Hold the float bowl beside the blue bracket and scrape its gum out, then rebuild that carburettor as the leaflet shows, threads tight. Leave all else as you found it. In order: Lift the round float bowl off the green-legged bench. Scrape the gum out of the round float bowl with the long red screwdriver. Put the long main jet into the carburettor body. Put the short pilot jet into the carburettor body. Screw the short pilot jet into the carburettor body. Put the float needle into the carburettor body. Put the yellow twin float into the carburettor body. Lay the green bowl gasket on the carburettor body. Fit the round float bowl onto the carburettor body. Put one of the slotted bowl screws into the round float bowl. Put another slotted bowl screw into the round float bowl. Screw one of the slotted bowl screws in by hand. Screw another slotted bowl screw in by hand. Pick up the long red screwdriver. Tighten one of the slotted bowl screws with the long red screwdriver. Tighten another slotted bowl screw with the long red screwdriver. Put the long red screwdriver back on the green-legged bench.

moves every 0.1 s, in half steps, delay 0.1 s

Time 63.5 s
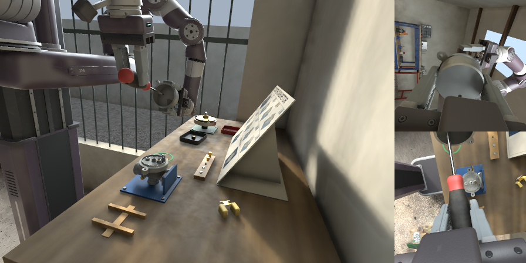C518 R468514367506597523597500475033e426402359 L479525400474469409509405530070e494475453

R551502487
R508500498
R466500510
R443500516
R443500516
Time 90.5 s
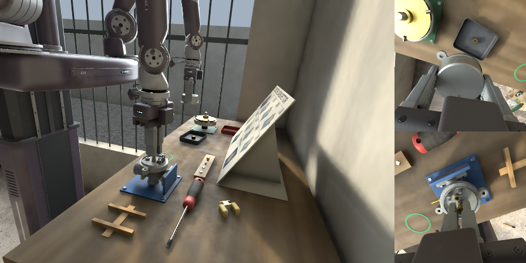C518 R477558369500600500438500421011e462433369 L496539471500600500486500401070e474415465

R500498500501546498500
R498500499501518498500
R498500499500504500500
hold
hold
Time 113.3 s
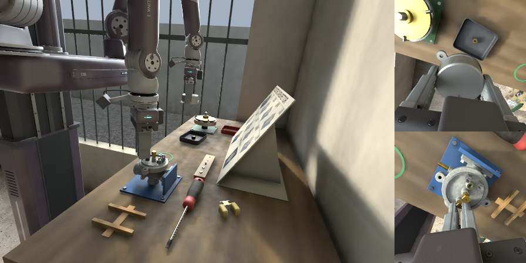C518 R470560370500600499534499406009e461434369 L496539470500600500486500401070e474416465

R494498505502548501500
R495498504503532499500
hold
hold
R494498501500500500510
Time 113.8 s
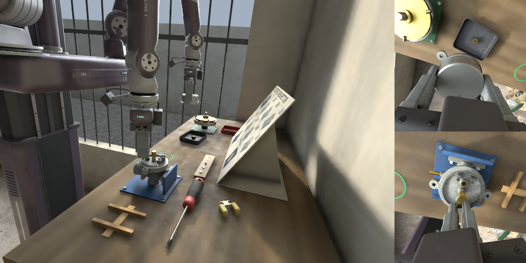C518 R470560370500600500512500401009e461434370 L496539471500600500486500401070e474416465

R494498501500500500509
hold
hold
hold
R498490499
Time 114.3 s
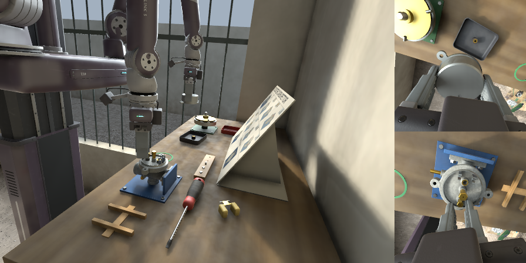C518 R470560371500600500512500401018e461434370 L496539471500600500486500401070e474416465

R500480500
R511472508498504496500
R530468521495510489500
R557472537494516481500
R582484554494518474500
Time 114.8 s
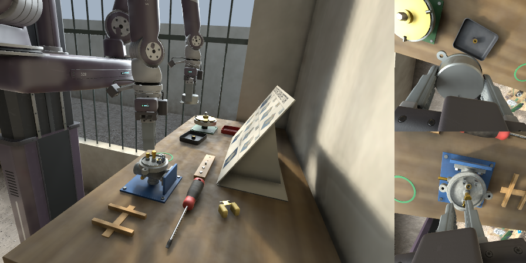C518 R477553375508600497505496400018e453430373 L496539471500600500486500401070e474416465

R599494564496522471500
R606504569499524470500
R604524567502526470500
R593542559503528468500
R574556544504524473500
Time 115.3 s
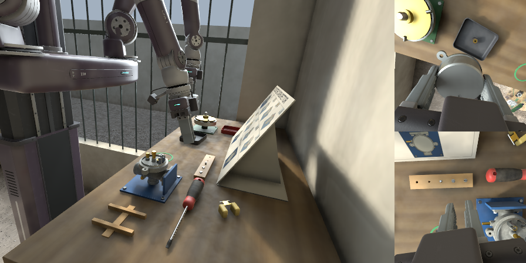C518 R505558392533594489480496402018e448448383 L496539471500600500486500401070e474416465

R556562532505518479500
R533548516
R517530504
R506514499
hold
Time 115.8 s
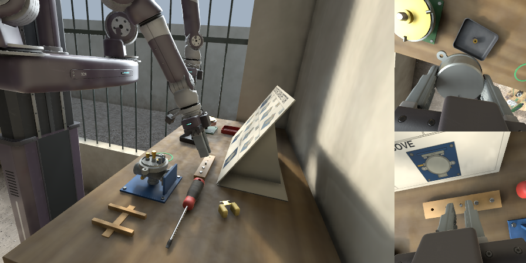C518 R514569397540591488472500404018e451463386 L496539471500600500486500401070e474415465

hold
hold
hold
hold
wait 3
R506510495
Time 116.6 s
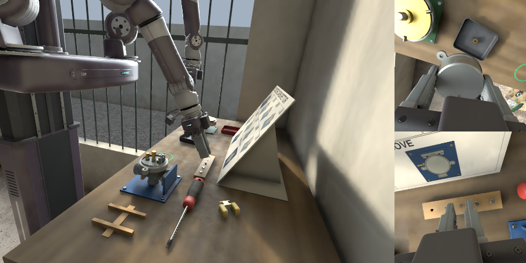C518 R514569397541591488472500404018e451463386 L496539471500600500486500401070e474416465

R515522493
R513522495
R509518497
R501508498501500498500
R498500499
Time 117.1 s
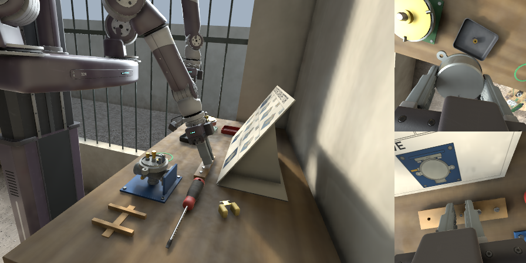C518 R518575396541591488472500404018e454469386 L496539471500600500486500401070e474416465

hold
hold
R498498499500500500482
hold
hold
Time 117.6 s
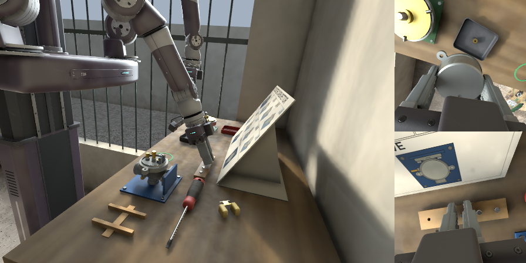C518 R518574396541591488472500404005e454469386 L496539471500600500486500401070e474416465

hold
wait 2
R497494498
R497486498
R497480498
R498474499
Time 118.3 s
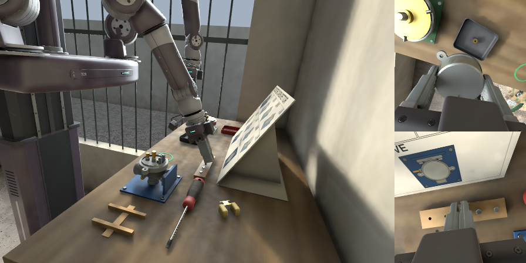C518 R517572396541591488472500404004e453466385 L496539471500600500486500401070e474416465

R498474499
R497472498
R492454494e495454497 Le498500499
R485432487
R471412475
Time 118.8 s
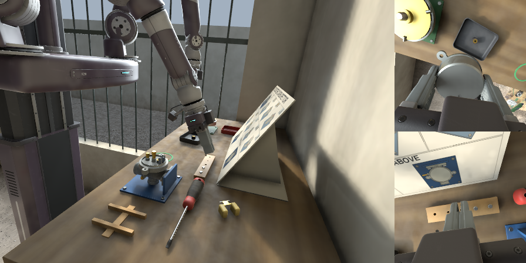C518 R516561395541590489472501404004e451456384 L496539471500600500486500401070e473416464

R456404462
R437418447
R424440435e436430458 Le498500499
R412476427e443452460 Le497500498
R406506422e447472463 Le497500498
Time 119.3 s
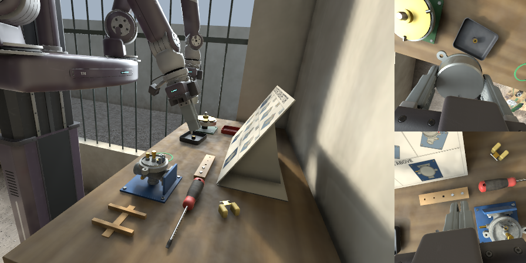C518 R499543380541590489472501404004e435436374 L496539471500600500486500401070e473416464

R415530429499502502500e465494470
R431542445e489510480
R452540464e508510491 Le506498502
R473530483501500503500e509512497
R487518494e506512499
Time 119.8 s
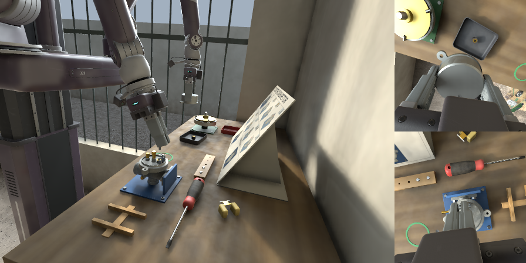C518 R484551368541590488472501404004e431436369 L496538471500600500486500401070e473416464

R495506497e501506498
Re500500500
hold
hold
R502504497
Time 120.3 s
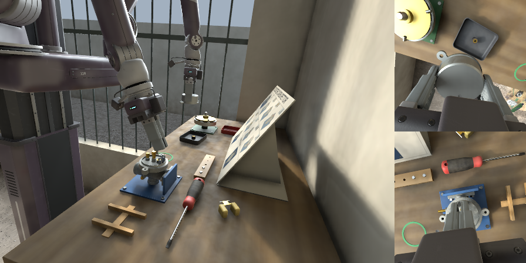C518 R483553368541591489472501404004e431438369 L496539471500600500486500401070e473416464

R505510496
R502512497
R499510497
R498506499
R498504499
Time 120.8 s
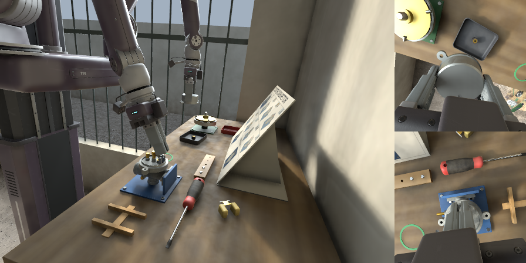C518 R484556367541591489472501404004e433440369 L496539471500600500486500401070e473416464

hold
hold
hold
R497500501e509498504 Le498500499
R497502501
R497506498
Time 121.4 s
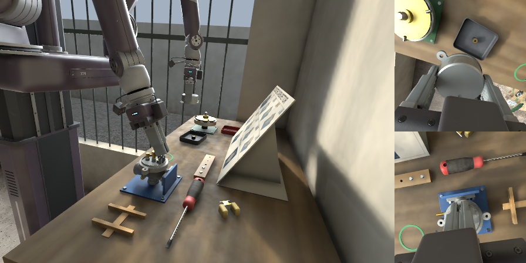C518 R484556367541591489472501404004e435440369 L496539471500600500486500401070e473416464

R497506498
R498502499
hold
hold
R497502501500500500516
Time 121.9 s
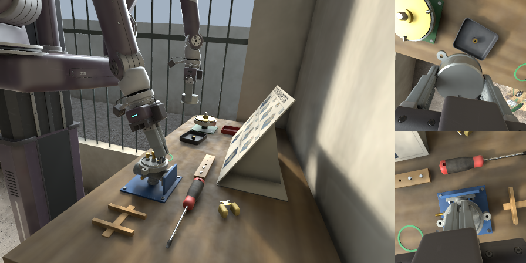C518 R484557367541591489472501404004e434441369 L496539471500600500486500401070e473416464

hold
R498500499
hold
R498498496
R499494497e510492502 Le498500499
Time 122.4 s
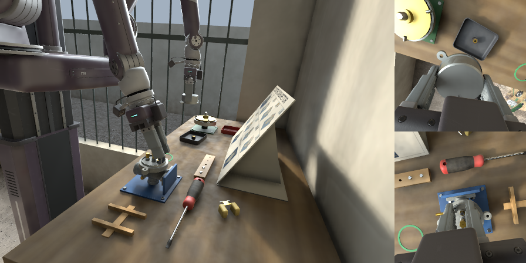C518 R484557367541591489472501404020e434441369 L496539471500600500486500401070e473416464

R498492499497496508500
R493492500495490521500
R493494500496488527500
R496496499497490522500
R496498499497492518500
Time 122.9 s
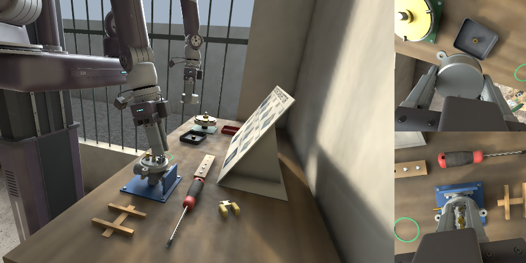C518 R483556367526596488480494402020e448434371 L496539471500600500486500401070e473416464

R494498501499492516500
R496498499500492514500
R496496499500492514500
R496496499499492516500
R498496499499492516500
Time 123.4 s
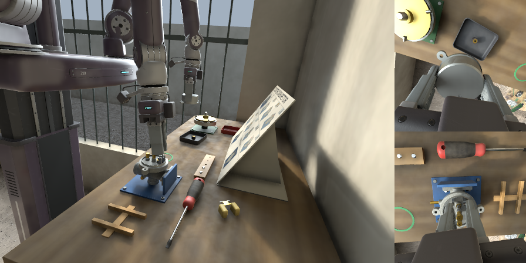C518 R481555367512599489489490401021e462431372 L496539471500600500486500401070e473416464

R501496498500494514500e526496501 Le508498503
R498496499499494512500
R496498499500492510500
R496500499501496506500
hold
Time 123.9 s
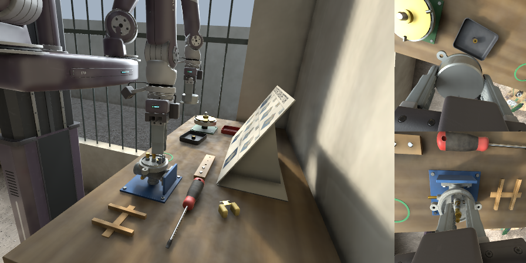C518 R481555367501599489495489401020e468430372 L496539471500600500486500401070e473416465

R500498500500500500500
hold
hold
R497498498500500500540
R497494498500500500540
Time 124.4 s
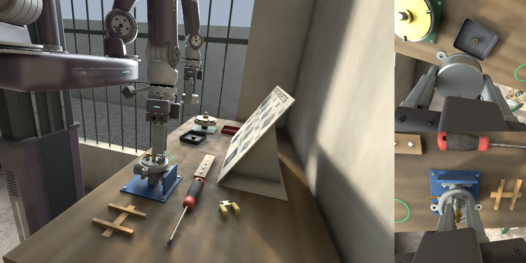C518 R481555367501599489495489401035e468430372 L496539471500600500486500401070e474416465

R499490497500498500527
R505484496500490500500
R510482492502478501500
R526482484502460504500
R540482477503442507500
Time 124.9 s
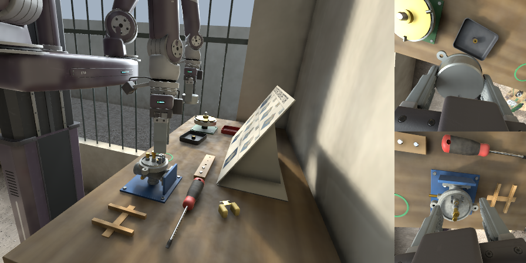C518 R484551366501599490512490401062e467427370 L496539471500600500486500401070e474416465

R558488469503428507500
R568494465503422507500
R573496461504420505500
R576500460504420505500
R573508461504418505500
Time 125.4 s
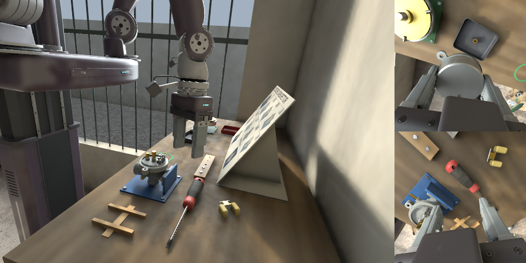C518 R503550357499600494574497433062e471432361 L496539471500600500486500401070e473416465

R570518463503416502500
R564530467504414501500
R558542469504416501500
R547552474503420499500
R536556479502426497500
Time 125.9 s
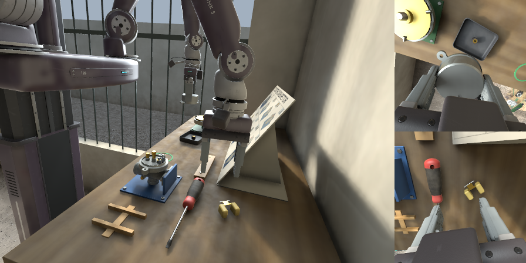C518 R519558349499600499600501497062e477444355 L496539471500600500486500401070e473415465

R525548485502446497500
R516538491501466498500
R506524495499484497500
R499514497
R498506499
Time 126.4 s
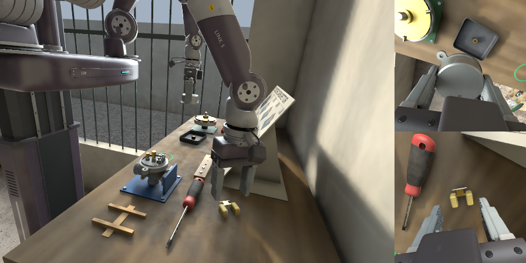C518 R524568346500600500595500533062e481458352 L496539471500600500486500401070e473415465

R498502499500500500500
hold
R497498501
R497500501
R500512500
R501524498
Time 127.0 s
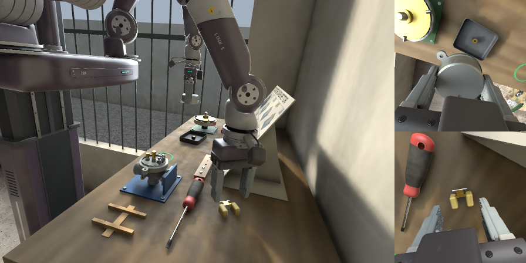C518 R525569346500600500595500533062e481459352 L496539471500600500486500401070e473415465

R500534500
R498536499
R498528499
R498516499
R498506499
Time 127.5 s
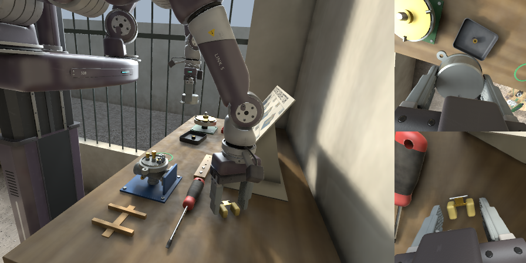C518 R525578346500600500595500533062e483467352 L496539471500600500486500401070e473415465

hold
hold
R497498501498502499497
hold
R498498499500500500497
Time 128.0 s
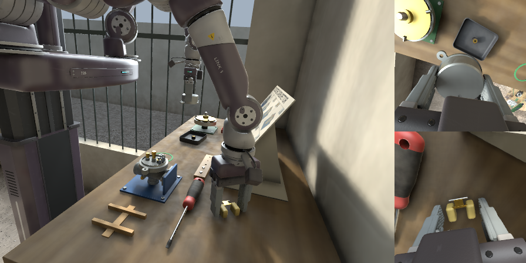C518 R525579346500600499595500532059e483467352 L496539471500600500486500401070e473415465

R498498499
R498498499500500500497
hold
R497498501500500500497
hold
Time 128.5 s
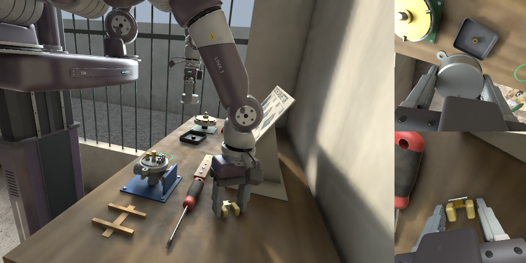C518 R525579346500600500595500532050e483467352 L496539471500600500486500401070e473415465

R498498499500500500497
hold
R497498498501500498497
hold
R497498501500500500497
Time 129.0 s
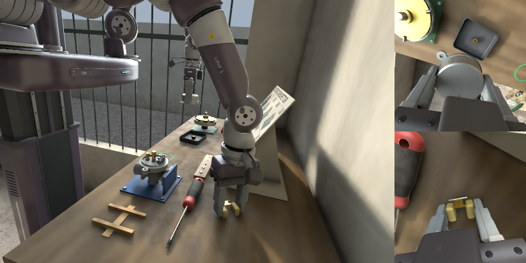C518 R525578346501600500595500532044e483467352 L496539471500600500486500401070e473415465

hold
hold
hold
R498494499
R498488499500502500500
R498478499500510500500
